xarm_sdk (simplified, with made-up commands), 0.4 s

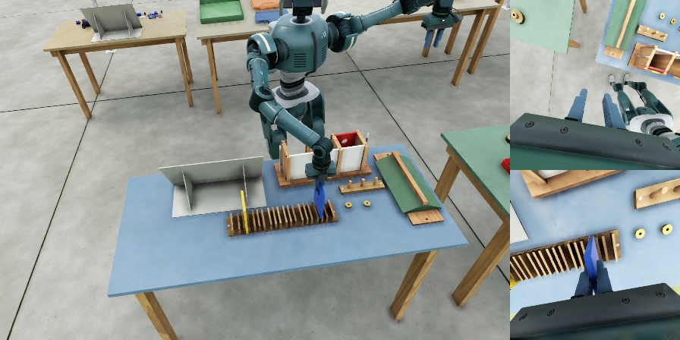R 595 -257 159, 0 0 -100, 34 94 0, 9. L 432 380 529, 0 0 -100, -30 -95 -1, 30. Base. Camera 1364 -875 1203, -66 29 -69, 45 89 -5
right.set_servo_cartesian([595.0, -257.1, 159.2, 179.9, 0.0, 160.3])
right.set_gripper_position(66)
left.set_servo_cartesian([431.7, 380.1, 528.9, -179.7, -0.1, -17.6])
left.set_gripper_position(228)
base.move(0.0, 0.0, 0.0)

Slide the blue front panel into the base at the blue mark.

right.set_servo_cartesian([573.5, -250.7, 243.7, 179.8, 0.1, 155.6])
right.set_gripper_position(0)
left.set_servo_cartesian([431.2, 380.1, 528.8, -179.7, -0.1, -17.6])
base.move(0.1, -0.1, 0.0)
